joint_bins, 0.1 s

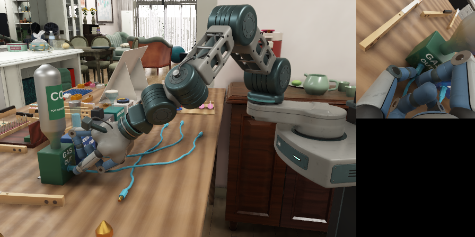R joints 32 -72 48 88 41 10 129, 748 91 40, 72 -24 -65, -31 -95 0, 5, tips 0 -11 159, 21 0 125, 0 13 158, 23 0 99. Torso joints 520. Base. Camera 617 819 380, -14 -95 -29, -99 15 0

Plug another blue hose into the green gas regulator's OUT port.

128 127 127 129 129 128 128 0 128 128 128 128 128 128 128 127 127 128 128 128 128 128 128 128
